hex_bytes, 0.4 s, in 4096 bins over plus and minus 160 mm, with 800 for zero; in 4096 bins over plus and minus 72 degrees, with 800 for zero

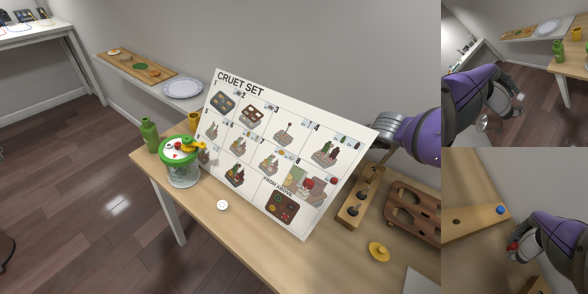R 406 500 450, 11 99 -1, 13 0 99, 14, tips 15 31 124, 24 60 126, 7 59 126, -10 40 66. L -402 266 210, 0 100 0, 29 0 -96, 28, tips 15 -25 124, 24 -68 125, 6 -68 125, -10 -41 66. Base. Head -12 46. Camera 1419, 0 72 69, 100 0 0

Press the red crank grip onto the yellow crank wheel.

800800800800800800FFF80D87C7D37F17CB7EC7F57C57DD8007F97E9800800800800800800B40800800800800800800800800800800800800800800800800800
